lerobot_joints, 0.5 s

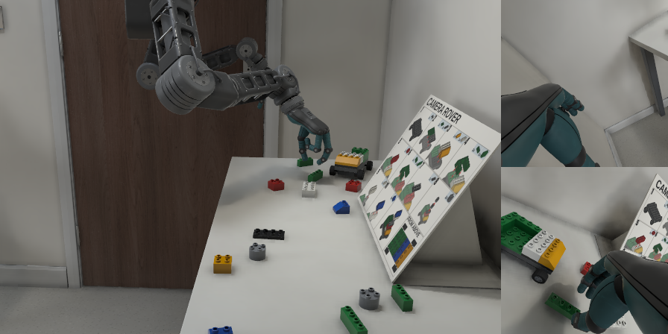R joints 6 48 -43 123 1 -88 87, 410 -259 66, -1 0 -100, 82 -57 -1, 31, tips 15 24 125, 24 69 126, 6 70 126, -10 40 66. L joints -27 11 -4 139 1 -74 11, 360 232 121, 1 0 -100, -100 0 -1, 96, tips 15 12 123, 21 -106 124, 4 -106 125, -13 -107 122. Torso joints 385. Base. Camera 158 -1616 449, 6 96 -29, 100 -6 1
{"right_j1.pos": 5.8, "right_j2.pos": 48.2, "right_j3.pos": -43.2, "right_j4.pos": 122.6, "right_j5.pos": 0.9, "right_j6.pos": -87.8, "right_j7.pos": 87.5, "right_grip.pos": 32, "right_thumb_x.pos": 14.9, "right_thumb_y.pos": 24.0, "right_thumb_z.pos": 124.7, "right_index_x.pos": 23.8, "right_index_y.pos": 69.4, "right_index_z.pos": 125.7, "right_middle_x.pos": 6.1, "right_middle_y.pos": 69.7, "right_middle_z.pos": 125.5, "right_ring_x.pos": -9.9, "right_ring_y.pos": 39.8, "right_ring_z.pos": 66.1, "left_j1.pos": -27.4, "left_j2.pos": 10.9, "left_j3.pos": -3.5, "left_j4.pos": 139.0, "left_j5.pos": 1.2, "left_j6.pos": -73.8, "left_j7.pos": 11.1, "left_grip.pos": 100, "left_thumb_x.pos": 15.0, "left_thumb_y.pos": 12.0, "left_thumb_z.pos": 123.1, "left_index_x.pos": 21.1, "left_index_y.pos": -105.7, "left_index_z.pos": 124.2, "left_middle_x.pos": 4.0, "left_middle_y.pos": -106.2, "left_middle_z.pos": 125.3, "left_ring_x.pos": -12.6, "left_ring_y.pos": -106.9, "left_ring_z.pos": 121.5, "t1.pos": 384.7, "forward.pos": 0.0, "left.pos": 0.0, "turn_left.pos": 0.0}

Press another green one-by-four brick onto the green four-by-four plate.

{"right_j1.pos": 7.4, "right_j2.pos": 46.0, "right_j3.pos": -45.7, "right_j4.pos": 118.2, "right_j5.pos": -0.4, "right_j6.pos": -86.0, "right_j7.pos": 88.5, "right_grip.pos": 32, "right_thumb_x.pos": 14.8, "right_thumb_y.pos": 24.1, "right_thumb_z.pos": 124.7, "right_index_x.pos": 23.8, "right_index_y.pos": 69.3, "right_index_z.pos": 125.7, "right_middle_x.pos": 6.1, "right_middle_y.pos": 70.3, "right_middle_z.pos": 125.7, "right_ring_x.pos": -9.9, "right_ring_y.pos": 39.8, "right_ring_z.pos": 66.2, "left_j1.pos": -27.3, "left_j2.pos": 10.9, "left_j3.pos": -3.5, "left_j4.pos": 139.1, "left_j5.pos": 1.2, "left_j6.pos": -73.9, "left_j7.pos": 11.0, "left_grip.pos": 100, "left_thumb_x.pos": 15.0, "left_thumb_y.pos": 12.0, "left_thumb_z.pos": 123.1, "left_index_x.pos": 21.1, "left_index_y.pos": -105.6, "left_index_z.pos": 124.2, "left_middle_x.pos": 4.0, "left_middle_y.pos": -106.2, "left_middle_z.pos": 125.3, "left_ring_x.pos": -12.6, "left_ring_y.pos": -106.9, "left_ring_z.pos": 121.5, "t1.pos": 384.0, "forward.pos": -0.2, "left.pos": 0.0, "turn_left.pos": 0.0}
